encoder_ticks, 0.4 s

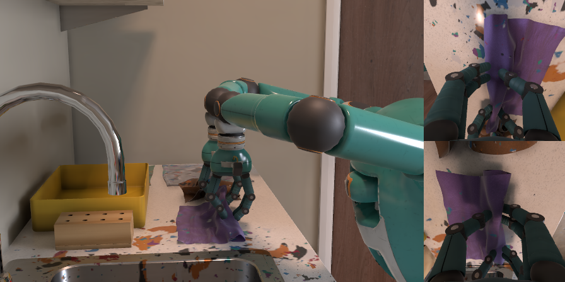R joints 122 52 -78 100 104 -90 -105, 484 -59 39, -1 0 -100, -100 -1 1, 9, tips 0 -13 144, 12 14 145, -12 14 146. L joints 125 52 -81 102 -74 87 76, 476 53 40, 1 -1 -100, 100 -1 1, 12, tips 0 15 146, 12 -14 146, -12 -14 147. Torso joints 393. Base. Camera 637 1159 412, -11 -98 -18, -99 11 -1
3437,2637,1165,3182,3232,1021,848,9,0,-13,144,12,14,145,-12,14,146,3473,2640,1123,3204,1201,3039,2914,12,0,15,146,12,-14,146,-12,-14,147,393,0,0,2048

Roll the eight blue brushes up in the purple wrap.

3440,2637,1154,3184,3232,1031,847,0,0,-6,141,12,8,143,-12,8,144,3481,2641,1113,3204,1205,3032,2912,12,0,15,146,12,-14,147,-12,-14,147,393,0,0,2048
